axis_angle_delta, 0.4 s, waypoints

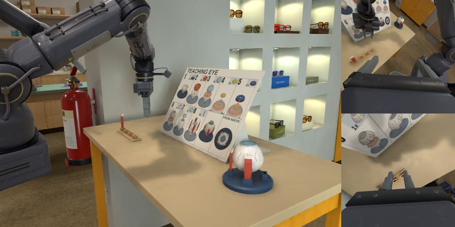R 563 -149 887, 0 -1 -100, -80 -61 1, 28. L 370 31 1071, 1 -82 -57, -92 -23 31, 110. Base. Camera -157 -869 1103, 75 63 -22, 63 -77 -3

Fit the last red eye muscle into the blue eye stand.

right position: -0.4 14.0 0.4; rotation: 0.01 0.00 1.00 27.9
left position: 0.0 0.0 0.0; rotation: -0.99 0.15 -0.08 0.1
base: 0.0 0.0 0.0
